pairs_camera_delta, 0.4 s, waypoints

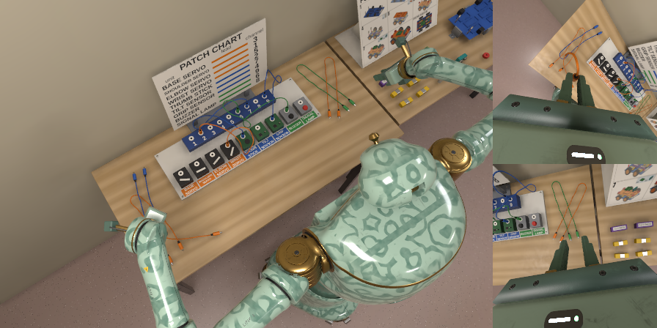R 463 -306 1365, -32 -5 95, 79 -57 23, 26. L -256 166 1052, -20 5 98, 41 -90 13, 11. Base. Camera 1412, 1 -36 -93

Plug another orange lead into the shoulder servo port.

R: position x=+0 y=+0 z=+0 | L: position x=-16 y=-48 z=-67 rotation rx=+13.5 ry=-8.2 rz=+0.6 grip=-11 | base forward=+0 left=+0 turn_left=+0.0
